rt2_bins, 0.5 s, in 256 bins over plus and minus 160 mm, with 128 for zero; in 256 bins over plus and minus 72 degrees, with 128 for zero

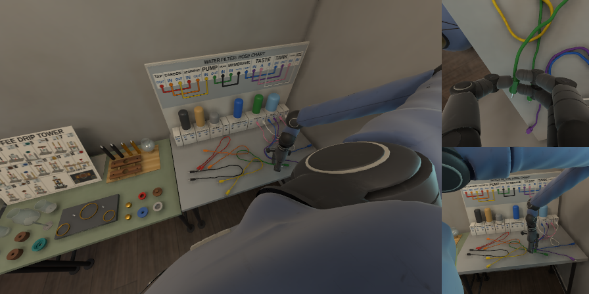R 341 -625 67, -3 -3 -100, 69 -72 0, 5, tips 0 -16 159, 15 10 160, -15 13 161. Base. Head -34 52. Camera 115 -53 903, 51 -35 -79, -57 -82 0

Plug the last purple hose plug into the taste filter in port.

0 124 150 94 128 128 119 255 128 130 127 128 127 128 128 126 127 128 128 128 128 128
